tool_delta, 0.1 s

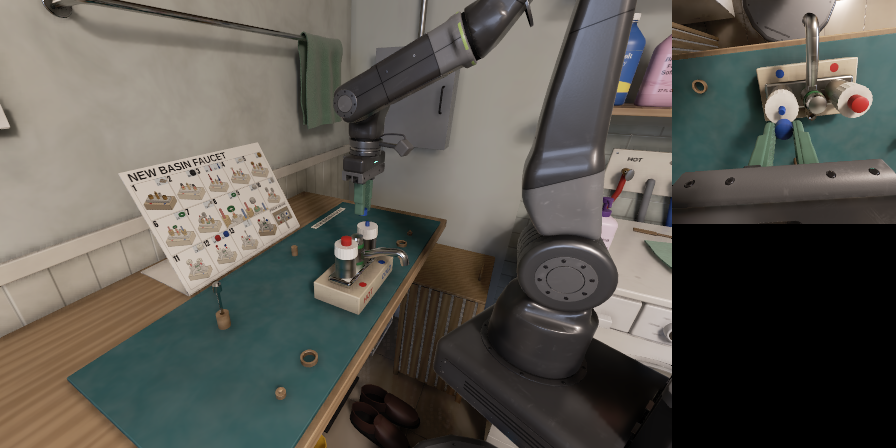R 60 258 646, -1 100 0, -52 0 -85, 21. Base. Camera 441, 0 42 91, 100 0 0

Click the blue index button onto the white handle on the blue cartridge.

R512498507500501498479
